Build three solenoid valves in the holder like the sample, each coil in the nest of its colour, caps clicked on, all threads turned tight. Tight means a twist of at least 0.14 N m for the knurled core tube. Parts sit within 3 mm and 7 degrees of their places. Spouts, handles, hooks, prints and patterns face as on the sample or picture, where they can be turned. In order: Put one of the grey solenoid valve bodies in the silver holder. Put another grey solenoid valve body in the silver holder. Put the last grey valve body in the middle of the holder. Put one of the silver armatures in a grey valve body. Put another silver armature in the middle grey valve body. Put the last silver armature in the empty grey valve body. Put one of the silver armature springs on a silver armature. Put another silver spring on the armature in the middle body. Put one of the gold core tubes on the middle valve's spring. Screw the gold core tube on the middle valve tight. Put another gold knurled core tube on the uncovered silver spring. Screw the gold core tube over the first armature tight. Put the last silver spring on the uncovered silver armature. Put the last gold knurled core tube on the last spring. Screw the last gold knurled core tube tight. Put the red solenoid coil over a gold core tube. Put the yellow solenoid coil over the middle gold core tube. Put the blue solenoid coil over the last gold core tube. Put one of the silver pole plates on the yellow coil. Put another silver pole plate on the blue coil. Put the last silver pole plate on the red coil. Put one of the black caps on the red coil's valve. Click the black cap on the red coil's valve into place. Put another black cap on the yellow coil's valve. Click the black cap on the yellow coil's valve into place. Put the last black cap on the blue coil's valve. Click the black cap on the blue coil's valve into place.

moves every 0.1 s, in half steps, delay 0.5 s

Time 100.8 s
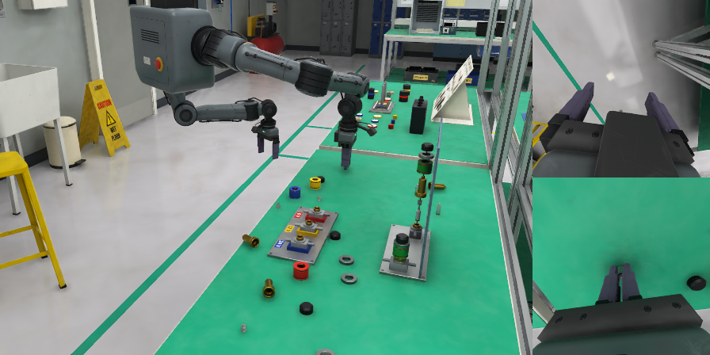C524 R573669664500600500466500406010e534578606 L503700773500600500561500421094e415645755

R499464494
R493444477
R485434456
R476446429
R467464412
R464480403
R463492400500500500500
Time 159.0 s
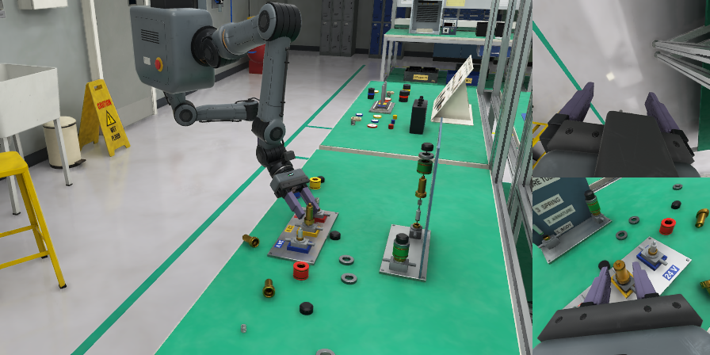C524 R528657543547555431417500444040e508537584 L503700773500600500561500421094e415645755

R500506500530500521500
R500506500530500521500
R500506500530500521500
R500508500530500521500
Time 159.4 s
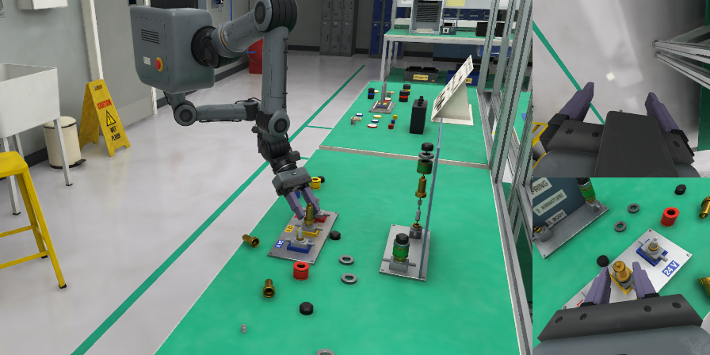C524 R529658543541568440417500444040e505531585 L503700773500600500561500421094e415645755

R500506500530500521500
R499506502530500521500
R499506502530500521500
R499508502528500520500
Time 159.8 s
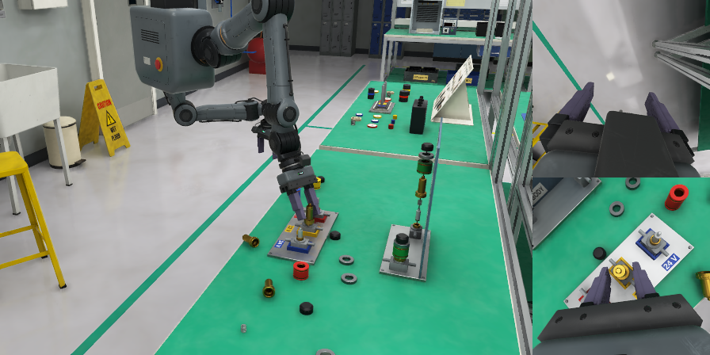C524 R529659543529585457417500444040e503525587 L503700773500600500561500421094e415645755

R500508500526500518500
R499506502526500516500
R499502502519500512500
R500502500511494509500
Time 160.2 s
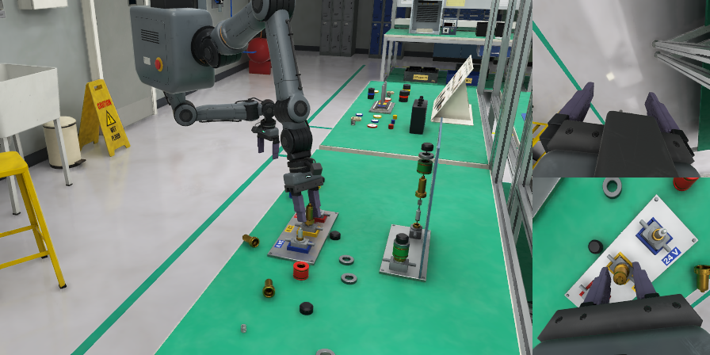C524 R529661543515596477417500444040e504525588 L503700773500600500561500421094e415645755

R500502500504462505500
R500502500502428501500
R500502500500408500500
R500500500500398500500
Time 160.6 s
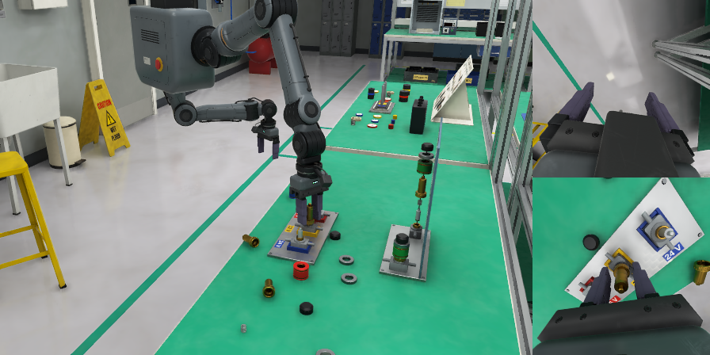C524 R529662543503600496417500444040e505529586 L503700773500600500561500421094e415645755

R500500500500402500500
R500500500501414498500
R500500500500448500500
hold
